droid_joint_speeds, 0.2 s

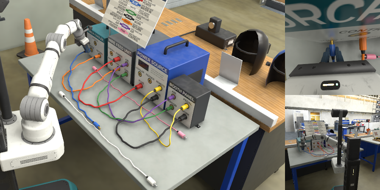R joints -63 61 44 -18 59 51, 470 686 68, 36 13 -92, 34 -94 0, 18. Torso joints 459. Base. Camera 35 -1289 1162, 33 74 -59, 93 -36 7

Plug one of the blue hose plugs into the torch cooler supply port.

[0.07, 0.29, -0.57, 0.07, 0.26, -0.17, 1.00, 0.001, 0.000, 0.000, 0.00]
